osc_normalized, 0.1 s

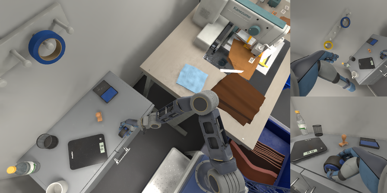R 720 -43 849, 2 75 -66, 100 -3 0, 45, tips 13 10 105, 18 69 106, 4 67 106, -11 68 102. L 567 196 1539, 0 0 -100, -100 0 0, 81, tips 13 10 103, 18 -89 104, 3 -89 105, -11 -90 102. Camera 605 51 1895, 14 -32 -94, -78 -61 9

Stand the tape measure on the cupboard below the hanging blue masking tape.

[0.000, 0.000, 0.000, 0.000, 0.000, 0.000, 0.07, 0.000, 0.006, 0.000, 0.000, -0.017, 0.000, 0.000, -0.012, 0.000, 0.000, -0.009, 0.000, 0.000, 0.000, 0.000, 0.000, 0.000, 0.000, -1.00, 0.000, 0.000, 0.000, 0.000, 0.000, 0.000, 0.000, 0.000, 0.000, 0.000, 0.000, 0.000]
